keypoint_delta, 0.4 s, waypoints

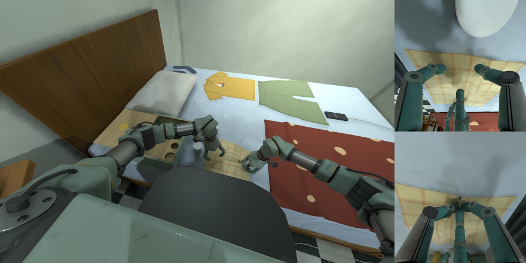R 276 697 318, -20 98 6, -72 -10 -69, 2, tips 0 -10 146, 9 5 146, -7 3 146. L 94 667 386, 20 98 -6, -22 11 97, 62, tips 0 40 147, 34 -19 146, -34 -20 146. Base. Camera 1214, 0 77 64, 100 0 0

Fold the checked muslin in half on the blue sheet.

R500501500497499497504500504t500511494i484491490m515492490 L518509510497501505499501496t500500500i501500500m500500500 B501500501
